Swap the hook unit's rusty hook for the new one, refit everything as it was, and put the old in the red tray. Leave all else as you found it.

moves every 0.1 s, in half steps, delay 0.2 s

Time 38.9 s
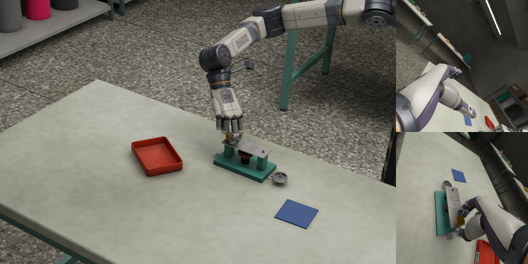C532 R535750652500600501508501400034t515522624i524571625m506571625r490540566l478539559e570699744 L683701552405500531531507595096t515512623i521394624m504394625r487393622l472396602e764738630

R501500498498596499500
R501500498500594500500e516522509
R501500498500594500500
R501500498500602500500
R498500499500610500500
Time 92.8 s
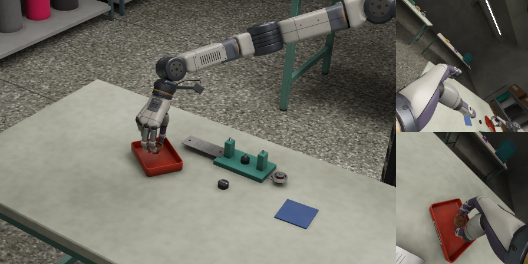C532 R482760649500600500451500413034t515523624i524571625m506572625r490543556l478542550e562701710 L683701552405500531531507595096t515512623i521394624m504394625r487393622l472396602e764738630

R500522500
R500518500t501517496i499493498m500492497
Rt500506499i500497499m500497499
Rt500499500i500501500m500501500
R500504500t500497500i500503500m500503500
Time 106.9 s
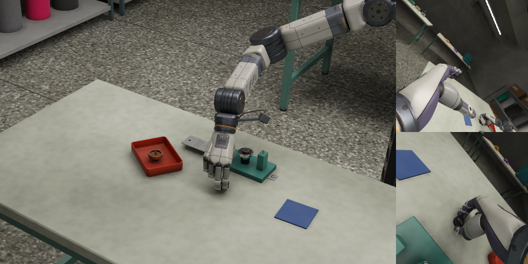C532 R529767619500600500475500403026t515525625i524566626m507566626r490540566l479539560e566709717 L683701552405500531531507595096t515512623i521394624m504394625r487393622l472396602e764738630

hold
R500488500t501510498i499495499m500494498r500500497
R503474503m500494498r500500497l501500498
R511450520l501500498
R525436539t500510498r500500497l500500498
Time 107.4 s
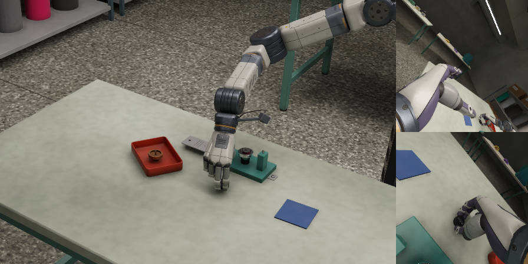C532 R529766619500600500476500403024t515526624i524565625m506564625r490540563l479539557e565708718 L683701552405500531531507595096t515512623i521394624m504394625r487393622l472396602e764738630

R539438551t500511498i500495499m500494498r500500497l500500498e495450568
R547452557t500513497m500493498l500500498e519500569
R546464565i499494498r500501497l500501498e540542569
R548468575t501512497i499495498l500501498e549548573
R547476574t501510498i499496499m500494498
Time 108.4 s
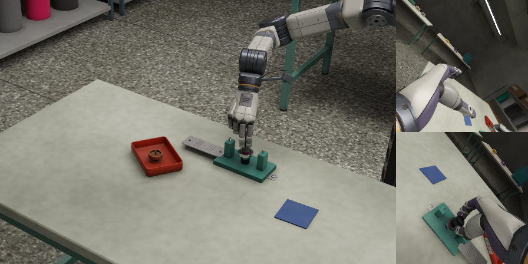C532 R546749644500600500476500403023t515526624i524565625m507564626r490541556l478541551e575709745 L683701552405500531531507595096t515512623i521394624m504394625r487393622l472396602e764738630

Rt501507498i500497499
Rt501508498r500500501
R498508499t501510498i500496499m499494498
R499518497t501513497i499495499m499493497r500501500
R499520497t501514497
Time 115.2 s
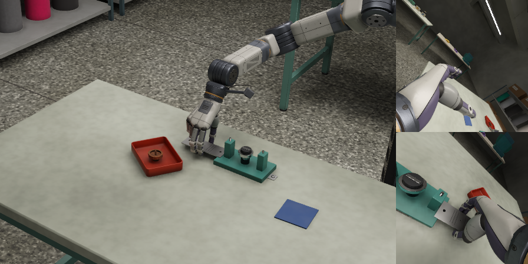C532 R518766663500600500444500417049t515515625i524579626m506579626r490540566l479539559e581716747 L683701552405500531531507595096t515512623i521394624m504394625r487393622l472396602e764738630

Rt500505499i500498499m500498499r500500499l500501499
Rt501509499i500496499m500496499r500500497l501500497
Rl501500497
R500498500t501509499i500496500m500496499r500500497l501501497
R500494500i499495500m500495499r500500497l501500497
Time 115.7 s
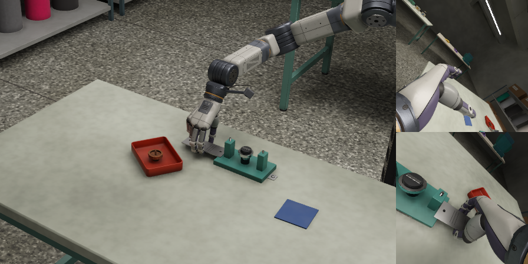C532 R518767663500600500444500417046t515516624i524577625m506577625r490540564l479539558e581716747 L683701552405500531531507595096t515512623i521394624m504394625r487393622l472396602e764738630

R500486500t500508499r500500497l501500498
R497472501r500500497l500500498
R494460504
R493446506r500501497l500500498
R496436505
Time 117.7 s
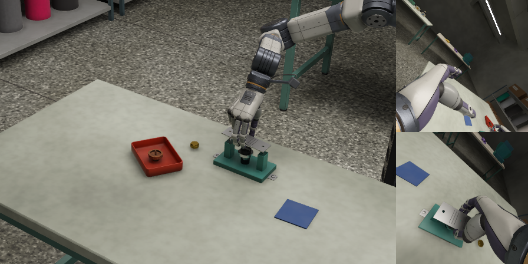C532 R546748643500600500443500418045t515516624i523576625m507576625r490542556l478542551e577712744 L683701552405500531531507595096t515512623i521394624m504394625r487393622l472396602e764738630

hold
R498504499503500493500
R496510498505500487500e484484491
R496512498506500485500
R496512498505500487500
R498512499
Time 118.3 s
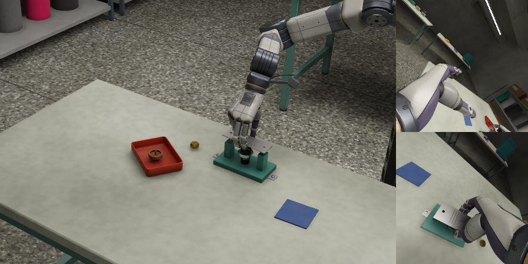C532 R546749643505600502444505418045t515516624i523576625m507576625r490542556l478542551e574710743 L683701552405500531531507595096t515512623i521394624m504394625r487393622l472396602e764738630

R500512500
R502510501
R500510500
R500510500
R500510500
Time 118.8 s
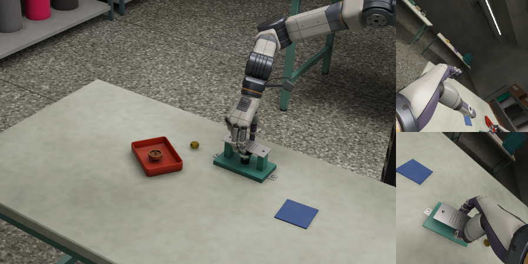C532 R546752643510599504444509418044t515516624i523576626m507576625r490542556l478542551e574710742 L683701552405500531531507595096t515512623i521394624m504394625r487393622l472396602e764738630

Rt501508499i500496499m499499500r500501500
hold
hold
Rt501506499i500497500
Rt500502500i500499500m500499500
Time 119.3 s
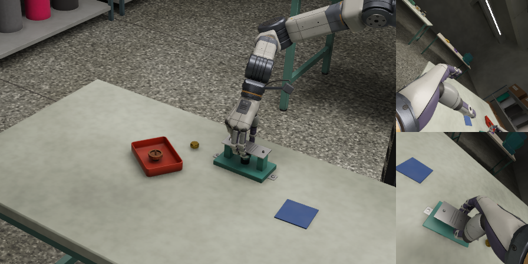C532 R546754643510599504444509418043t515517624i523576625m506575625r490543556l478542551e574710742 L683701552405500531531507595096t515512623i521394624m504394625r487393622l472396602e764738630

Rt500499500i500501500m500501500
Rt500497500i500503500m500503500
Rt500495500i500505500m500505500
R500500500t500494500i500506500m500507500r500498503l500499501
Rt500496500r500499503l501498505
Rr500498507l500499504
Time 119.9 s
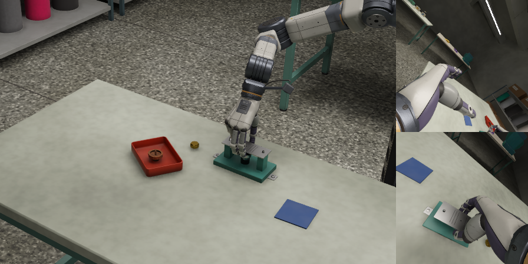C532 R546754643510599504444509418053t515512624i524581625m506580625r490543556l478541551e574710742 L683701552405500531531507595096t515512623i521394624m504394625r487393622l472396602e764738630

R500498500r500499504l500499503
R500488500l500500502
R500476500t500506500i500495500m500494500r500499504l501499504
R500466500500494500500m500490500
R497464501498484499500i500495500m500495500r500500503
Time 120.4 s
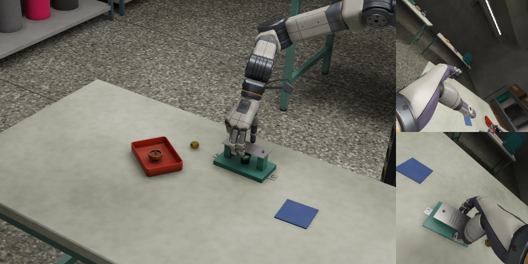C532 R546752643510599504444509418057t515511624i524582625m506582625r490540563l478539557e574710742 L683701552405500531531507595096t515512623i521394624m504394625r487393622l472396602e764738630

R490468509497474501500t500504500i500495500m500496500
R479476515497468503500t500504500i500495500m500498500
R466484523497464503500
R456494531497462501500t501500500i500501500m501500500
R443504541497462501500t500504500i500498500m500498500r500500499
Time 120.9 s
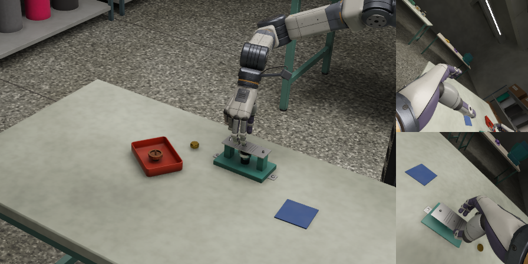C532 R542744646507600504464506407041t515518624i524574625m506574625r490540566l479539559e573708743 L683701552405500531531507595096t515512623i521394624m504394625r487393622l472396602e764738630

R434510548497464503500t500502500i500499500m500499500r500500501
R431516551497464503500t500504500i500498500r500500499
R431518549497466503500t500499500i500501500m500501500r500500501
R432522547498464504500t500500501i500499500m500500501
R435528546498464504500t500499500e480482476
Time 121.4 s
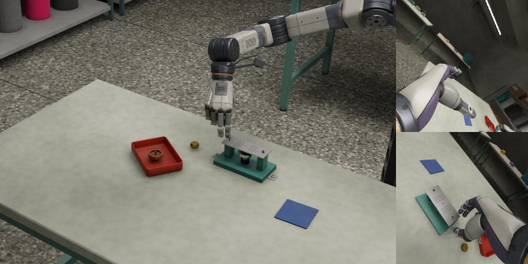C532 R528746656505600503492503400037t515521624i524573625m506573625r490540566l479539559e573707743 L683701552405500531531507595096t515512623i521394624m504394625r487393622l472396602e764738630

R441532542497462503500i500499500e478480471
R450534535497462503500
R463538526498462506500
R472538519498462506500
R484534513498468504500
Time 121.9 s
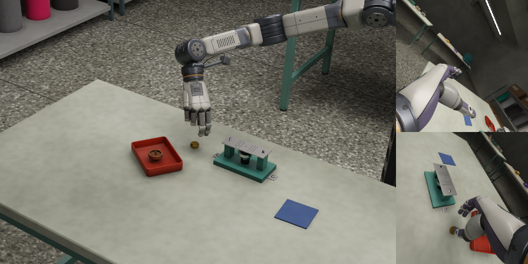C532 R513754666503600501524501403037t515520624i524572625m506573626r490540566l479539559e567703734 L683701552405500531531507595096t515512623i521394624m504394625r487393622l472396602e764738630

R492524508499476502500
R499516502
R500506500500496500500
hold
hold
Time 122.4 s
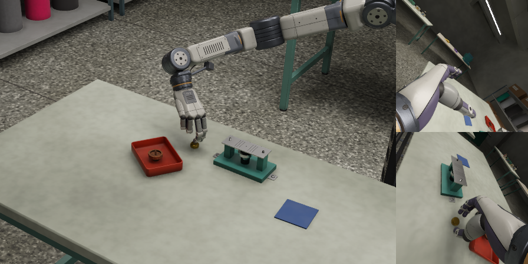C532 R510761669500600500544500410037t515520624i524572625m506573626r490540566l479539559e565703728 L683701552405500531531507595096t515512623i521394624m504394625r487393622l472396602e764738630

hold
R502510496
R502520494
R502526496
R501526498
R500524500
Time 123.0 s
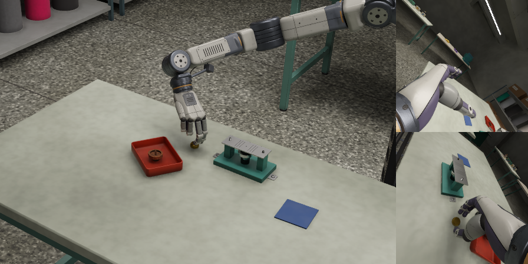C532 R510763668500600500544500410037t515520624i524572625m506573626r490540566l479539559e565704727 L683701552405500531531507595096t515512623i521394624m504394625r487393622l472396602e764738630

R500518500
R500510500
hold
hold
Rt500506500i500495500m500494499
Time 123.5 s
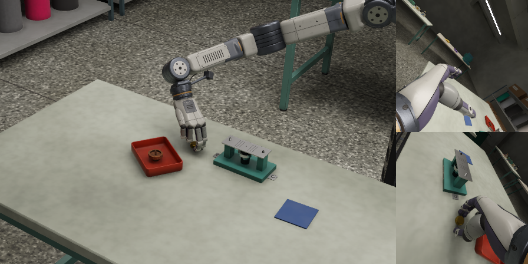C532 R510768668501600500544500410037t515520624i524572625m506573626r490540566l479539559e566706725 L683701552405500531531507595096t515512623i521394624m504394625r487393622l472396602e764738630

Rt500511500i500490500
Rm500494499
Rt500504500i500495500m500495500
Rt500499500i500499500m500496500
Rt500502499i500498499m501500500
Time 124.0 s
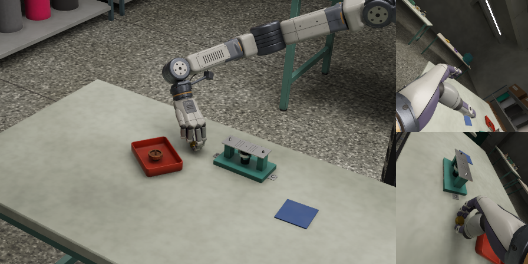C532 R510768668500600500544500410021t515528625i524564626m506565625r490540566l479539559e566706725 L683701552405500531531507595096t515512623i521394624m504394625r487393622l472396602e764738630

Rt501508498i499496499m500499499r500500498l500500499
Rt501511497i499495499m500498499r500500497l501500497
R500498500500498500500t501508498i499496499m500498499
R500490500500494500500i499495499r500500497
R501478498500488500500t501508498i499494498m500497499r500500497l501501497
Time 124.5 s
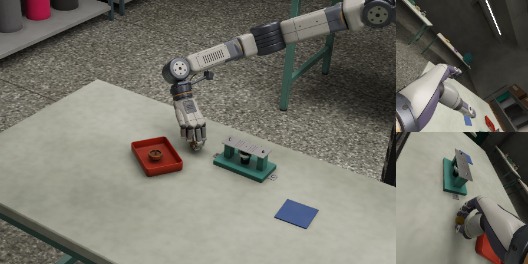C532 R510768668500600500544500410019t515530624i524564626m506565625r490540564l479539557e566706725 L683701552405500531531507595096t515512623i521394624m504394625r487393622l472396602e764738630

R506468496500476500500
R510462491500466500500r500500497
R516462487500462500500r500500497l500500498
R521462485500460500500
R530462480500460500500
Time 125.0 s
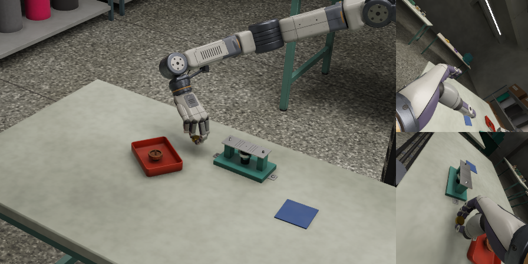C532 R513759666500600500565500424019t515530624i523564625m506564625r490540559l479540553e563702721 L683701552405500531531507595096t515512623i521394624m504394625r487393622l472396602e764738630

R538462477500460500500r500501498l500501498
R542464472500460500500e493486491
R546464469500460500500
R549466467501462498500r499501499l500501499
R550468465501462498500
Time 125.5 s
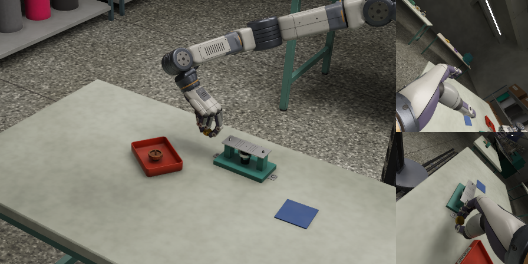C532 R521751660499600500586501449019t515530624i523564625m506564625r490541557l479541551e562699718 L683701552405500531531507595096t515512623i521394624m504394625r487393622l472396602e764738630

R547472466498462499500e494486484
R544478469498460499500r500502499e492476483
R535486478501460498500t501510498i499493499m500497499e492474479
R527494483501462498500t501508498i500494499e494486473
R514504488500470500500t501510498e498498475
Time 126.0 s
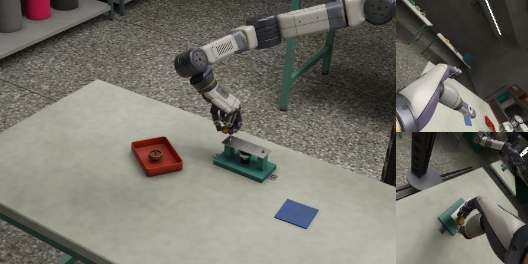C532 R534744652500600500599500485019t515530624i523564626m506564625r490543556l478542551e560695713 L683701552405500531531507595096t515512623i521394624m504394625r487393622l472396602e764738630

R507508494498476499500t501508498e498500480
R503506499500486500500i499494498
hold
hold
R500506500
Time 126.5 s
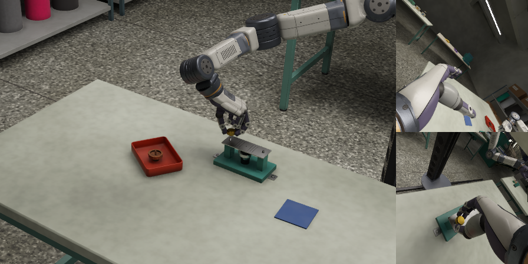C532 R535745651500600500600500500019t515530624i524563625m506564625r490543556l478542551e560694710 L683701552405500531531507595096t515512623i521394624m504394625r487393622l472396602e764738630

R499514502
R499516502
R500512500
R500508500
R500508500
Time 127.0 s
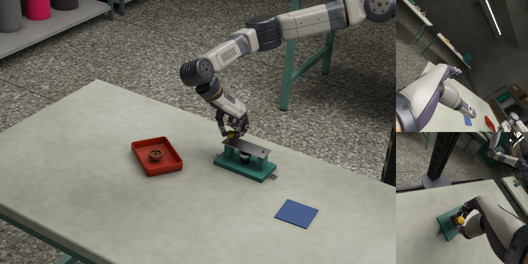C532 R535748651500600500600500499019t515530624i524563625m506564625r490543556l478542551e560695709 L683701552405500531531507595096t515512623i521394624m504394625r487393622l472396602e764738630

hold
hold
hold
Rt502512497i499494498m500497499
Rt502513496e502510496
Rt502514496i499493498m500496498e506520496
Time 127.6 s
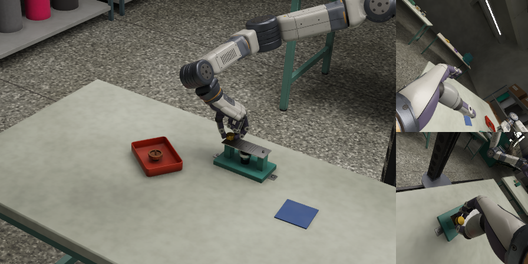C532 R535749651500600500600500499019t515530624i524563625m506564624r490543556l478542551e560696709 L683701552405500531531507595096t515512623i521394624m504394625r487393622l472396602e764738630

R500500500500504500500
R500500500500528500500t502515496i498492498m499495498
R501502503500554500500t502514496e496474555
R501502503498570499500
R502500501498568499500t503516495i499491497
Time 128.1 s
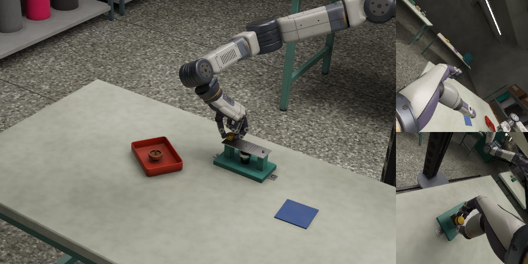C532 R535749651500600500598500481018t514530624i524563625m506563624r490543556l478542551e560696714 L683701552405500531531507595096t515512623i521394624m504394625r487393622l472396602e764738630

R500500500498560499500t504518495i499490497m500494498e501468559
R501502498500554500500t504519494
R501502498500552500500i498490497
R503502499500560500500t504518494
R502502501500582500500
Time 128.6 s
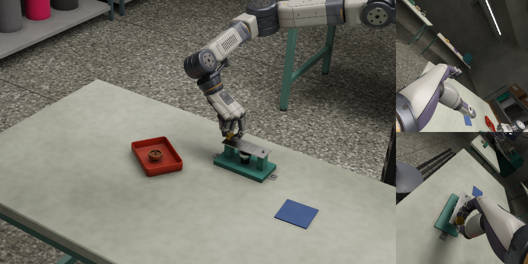C532 R535749651500600501572500430017t514530624i524562625m506563624r490543556l478542551e561690729 L683701552405500531531507595096t515512623i521394624m504394625r487393622l472396602e764738630

R501502503500600500500t504517495i498491497m500496498
R501500503499606502500
R502500501499604502500
R500502500497600501500
R500502500498594499500
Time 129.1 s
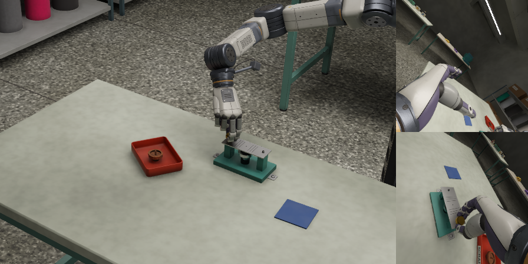C532 R535749651500600501503501400018t514531624i523563625m506564624r490543556l478542551e571701746 L683701552405500531531507595096t515512623i521394624m504394625r487393622l472396602e764738630

R502502501500592500500
R503502499502594501500
R501502498502598501500
R501502498500606500500t503517495i499488497m500493498e484516461
R501502498500614500500
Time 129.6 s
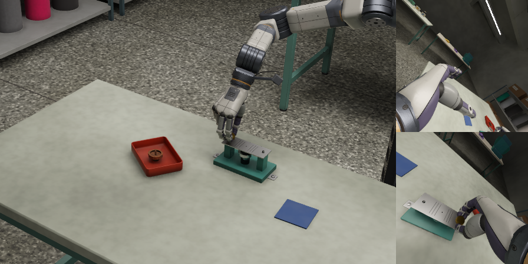C532 R536749651501600500428501431018t515531624i523564625m506564624r490543556l478542551e575705749 L683701552405500531531507595096t515512623i521394624m504394625r487393622l472396602e764738630

R501502498502616501500
R501502498502612501500t503514496i498490497m500495498e455488407
R500500500504594502500t501506499i499496499m500498499e462486416
R500500500504568502500t501499500i500501500m500501500
R500500500503524499500t501497500i500503500m500503500
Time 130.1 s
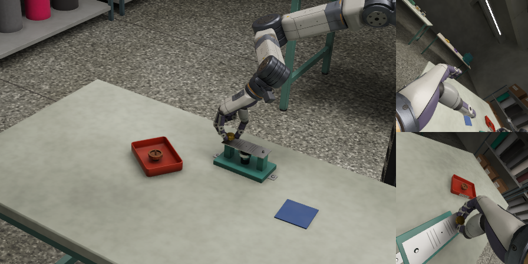C532 R536749651500600499402500518018t514531624i524563626m506564625r490543556l478542551e567705731 L683701552405500531531507595096t515512623i521394624m504394625r487393622l472396602e764738630

R499502502501480498500t501496500i500505500m500505500
R501502503501436498500t501493500i499508500m500507500r500499504l500499503e520500556
R501502503500404500500i499506500m500505500
R499500502500386500500m500502501r500498507l501498506
R498498504499382502500l500499503
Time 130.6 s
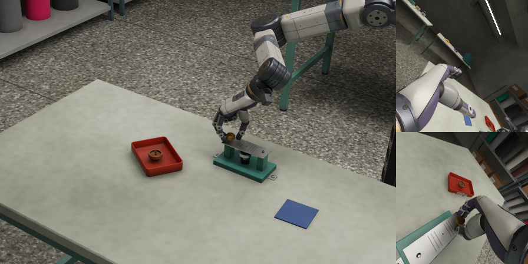C532 R536750651501600500400501492032t515524624i524571626m506572625r490542559l478541553e569705736 L683701552405500531531507595096t515512623i521394624m504394625r487393622l472396602e764738630

R497496501499386502500r500500503
R497498501497396501500i500499500r500500502l500500502
R497500501498402499500r500500502
R497500501498406499500r500499503
R496498498497408501500l500500502
